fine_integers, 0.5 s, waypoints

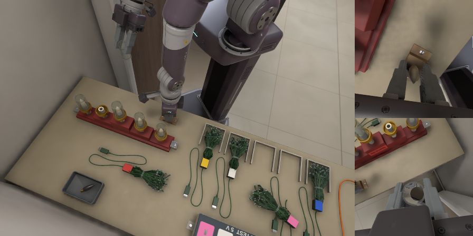R 385 0 199, 46 27 -85, 50 -87 -1, 33. L 304 223 30, 0 0 -100, -45 -89 0, 25. Base. Camera 469 562 707, -25 -41 -88, -91 41 6
38524,2,19867,-27881,-7387,-7979,3301,30369,22293,3034,-30545,7327,-61,2475,0,0,0

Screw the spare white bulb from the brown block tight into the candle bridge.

38487,-66,19840,-27862,-7453,-8005,2924,30320,22309,3096,-30495,7411,-107,1466,-18,-4,-1
